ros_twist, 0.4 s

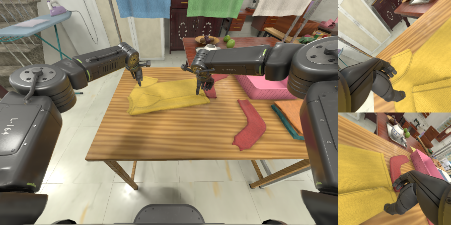R 642 -161 852, -7 5 -100, 79 -61 -8, 47, tips 12 10 104, 18 69 105, 3 69 105, -11 69 102, -23 71 91. L 717 160 853, -9 -2 -100, -99 -9 9, 46, tips 13 -10 104, 18 -68 105, 4 -68 105, -10 -69 103, -23 -71 92. Base. Head 0 48. Camera 134 0 1250, 67 0 -75, 0 -100 0

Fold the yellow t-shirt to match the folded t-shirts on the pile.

right_twist: {linear: {x: 0.000, y: 0.001, z: 0.000}, angular: {x: 0.00, y: 0.00, z: 0.00}}
right_gripper: {position: 0.047}
right_thumb: {thumb_x: 0.000, thumb_y: 0.000, thumb_z: 0.000}
right_index: {index_x: 0.000, index_y: 0.000, index_z: 0.000}
right_middle: {middle_x: 0.000, middle_y: 0.000, middle_z: 0.000}
right_ring: {ring_x: 0.000, ring_y: 0.000, ring_z: 0.000}
right_little: {little_x: 0.000, little_y: 0.000, little_z: 0.000}
left_twist: {linear: {x: -0.001, y: 0.001, z: -0.001}, angular: {x: 0.00, y: 0.00, z: 0.00}}
left_gripper: {position: 0.046}
left_thumb: {thumb_x: 0.000, thumb_y: 0.000, thumb_z: 0.000}
left_index: {index_x: 0.000, index_y: 0.000, index_z: 0.000}
left_middle: {middle_x: 0.000, middle_y: 0.000, middle_z: 0.000}
left_ring: {ring_x: 0.000, ring_y: 0.000, ring_z: 0.000}
left_little: {little_x: 0.000, little_y: 0.000, little_z: 0.000}
cmd_vel: {linear: {x: 0.105, y: -0.018}, angular: {z: 0.000}}
head: {pan: 0.00, tilt: 0.00}
